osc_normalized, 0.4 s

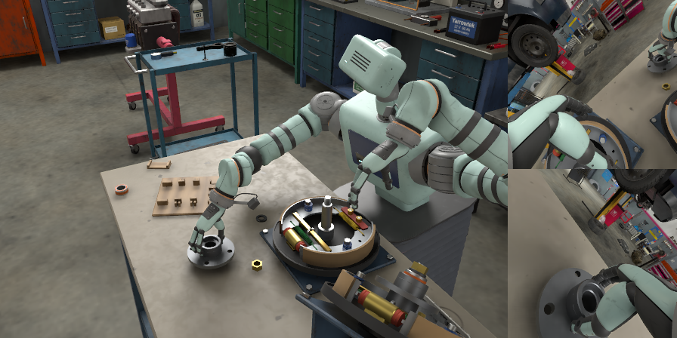R 657 -38 44, 0 0 -100, 100 9 0, 48, tips 12 8 105, 21 69 105, 6 68 105. L 444 280 299, 0 0 -100, -100 0 0, 81, tips 13 10 103, 18 -89 104, 3 -90 105. Base. Camera 1031 804 814, -45 -73 -51, -84 54 -3

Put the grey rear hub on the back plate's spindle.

[0.010, 0.003, 0.177, 0.000, 0.000, 0.000, 0.19, 0.000, 0.000, 0.000, 0.000, 0.000, 0.000, 0.000, 0.000, 0.000, 0.011, 0.001, -0.005, 0.000, 0.000, 0.000, -1.00, 0.000, 0.000, 0.000, 0.000, 0.000, 0.000, 0.000, 0.000, 0.000, 0.000, 0.000, 0.000]
